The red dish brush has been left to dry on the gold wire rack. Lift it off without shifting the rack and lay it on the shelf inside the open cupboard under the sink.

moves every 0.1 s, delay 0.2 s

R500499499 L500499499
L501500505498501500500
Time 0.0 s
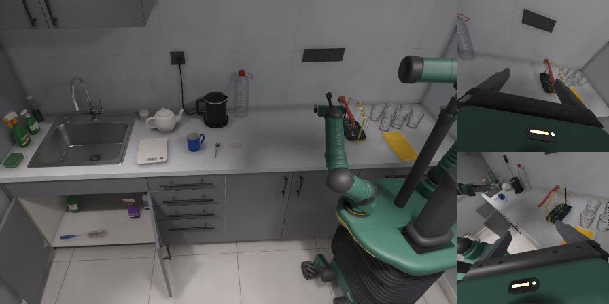C541 R752718573423549541553514584110e742680498 L618716584521541589598490481110e594706448

L502502514495502500492e491495523
L503504524491503501500e486493539
L504507532488503502491e485492551
L509510538487503502500e494487559
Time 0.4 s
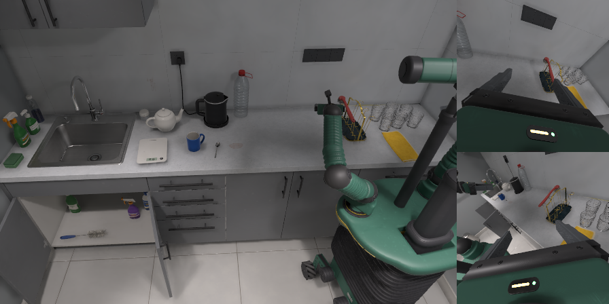C541 R752718573423548541553514584110e742680498 L618718591524549584597489478095e590704456

R501499500 L515513542486502502492e501485565
L521514543487501503500e510485565
L526516542488499504492e520484560
L531517538491497505500e529484552
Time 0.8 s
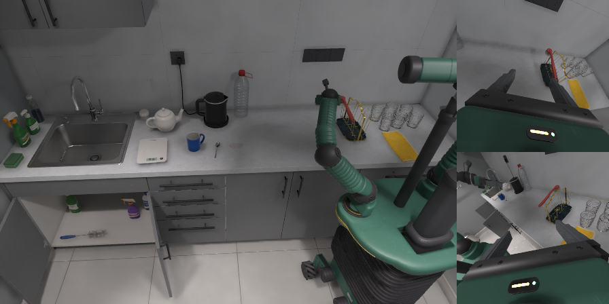C541 R752718573423549541553514584110e742680498 L624723606525564573597487477085e590699483

L536517533493496505492e533485544
L538517529495495504500e535488537
L540517526497494504491
L542518523499493504500
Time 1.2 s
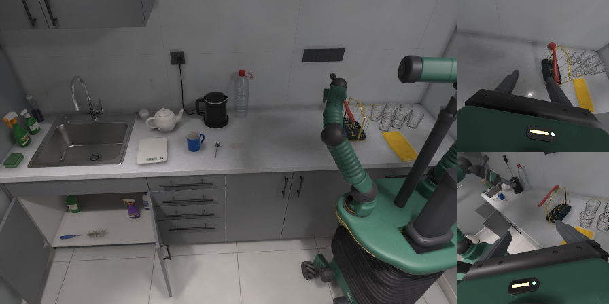C541 R752718573423549541553514584110e742680498 L638731621518574565598491483069e602693503

L544518520501492504492
L544518517502492504500
L544517515502492503500
L541516512503492502500
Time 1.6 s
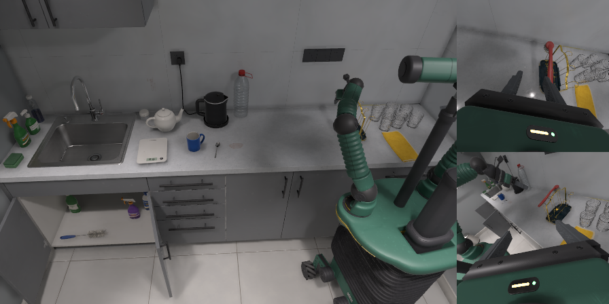C541 R752718573423549541553514584110e742680498 L656740631507575565600496493052e617691515

L537514509503492502500
L530511506503493502500
L524509504503495501500
L514506502502497501500
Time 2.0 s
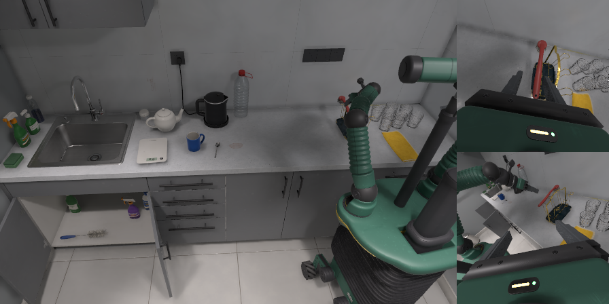C541 R752718573423549541553514584110e742680498 L671746635497573568600500504052e630693524

L505502500
hold
L499498498
hold
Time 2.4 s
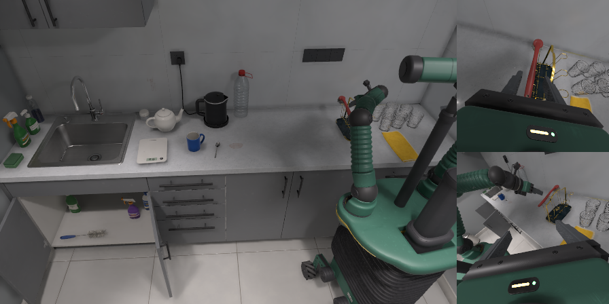C541 R752718573423549541553514584110e742680498 L675748636495572569600501507052e633694526

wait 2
L498498498
L498497498
hold
L499498498
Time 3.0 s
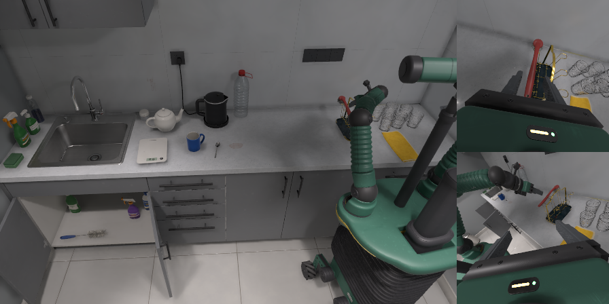C541 R752718573423548541553514584110e742680498 L675748636495572569600501507052e633693525

hold
L499500499500500500494
L499509503
L499520508501500499494
L499530514
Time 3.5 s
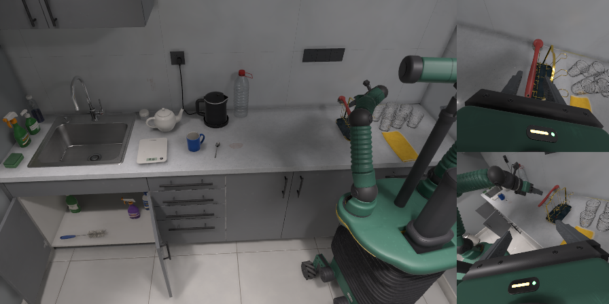C541 R752718573423548541553514584110e742680498 L675748636495572569600501507046e633694526

L499533518
L499531519
L498527519
L498520516
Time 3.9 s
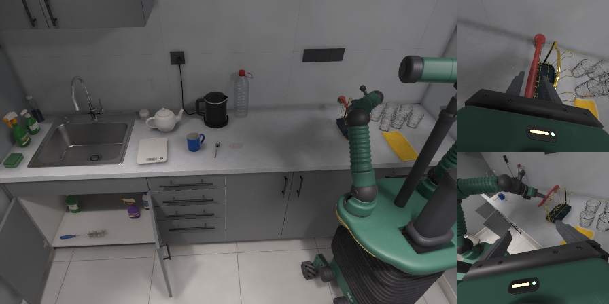C541 R752718573423549541553514584110e742680498 L675761643495572569600500507042e633700534

L498513512
L499506505
hold
hold
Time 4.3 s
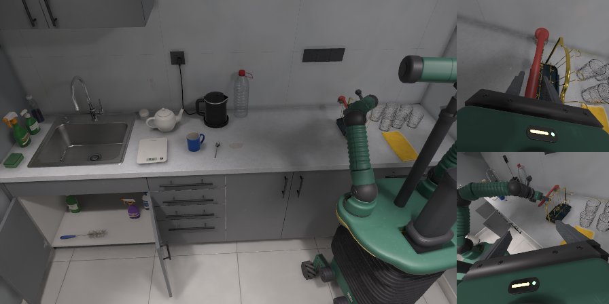C541 R752718573423549541553514584110e742680498 L674770649495572569600500507042e634705539

L499498499500500500494
hold
L499499499500500500494
L499498499500500500494
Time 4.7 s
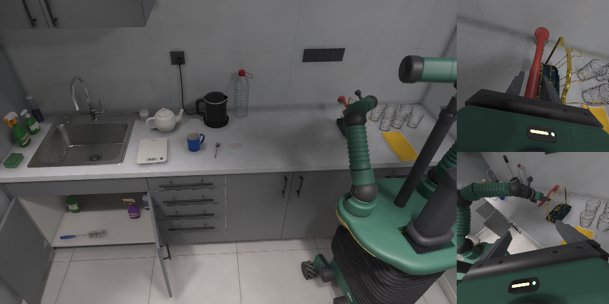C541 R752718573423548541553514584110e742680498 L674770650495572569600500507036e634705539

L499497498500500500494
L499498498500500500494
L499498499500500500494
L499498499500500500494
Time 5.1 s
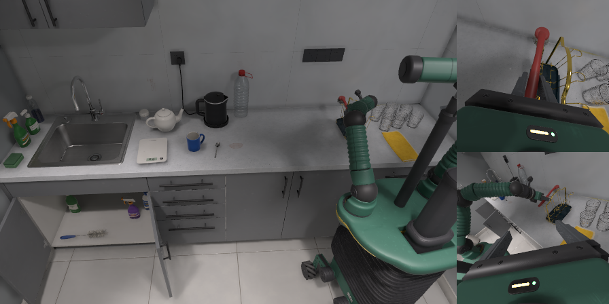C541 R752718573423548541553514584110e742680498 L674770649495572569600500507025e634705539

hold
L500498499501500500494
L499497499
L498491498
